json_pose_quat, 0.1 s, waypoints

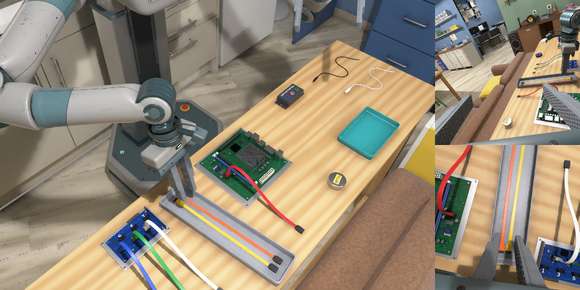R 595 -403 70, 23 1 -97, 11 -99 1, 25. L 631 41 327, 52 -80 -31, -85 -46 -23, 128. Camera 977 -720 832, -43 47 -77, 73 68 2
{"right": {"position": [0.595, -0.403, 0.070], "rotation": [0.001, -0.992, -0.054, -0.116], "gripper": 0.025}, "left": {"position": [0.631, 0.041, 0.327], "rotation": [0.214, 0.658, -0.471, 0.547], "gripper": 0.128}}

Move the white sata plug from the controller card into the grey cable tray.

{"right": {"position": [0.577, -0.429, 0.108], "rotation": [0.000, -0.976, -0.035, -0.217]}, "left": {"position": [0.630, 0.040, 0.327]}}
